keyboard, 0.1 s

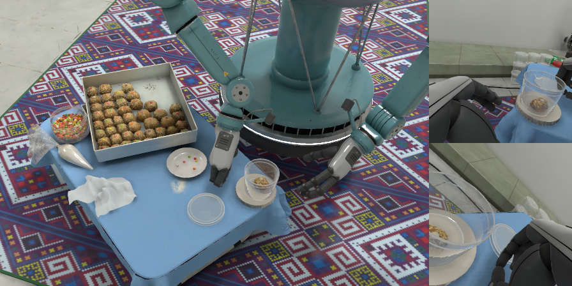R 32 831 678, -3 100 -2, -39 -3 -92, 0, tips 18 37 106, 19 53 108, 7 43 69. L 235 814 689, -73 66 18, 24 0 97, 92, tips 15 7 124, 21 -100 125, 4 -100 125. Camera 851, 1 72 70, 100 -2 0

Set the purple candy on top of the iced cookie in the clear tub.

R> d5 f1 w1
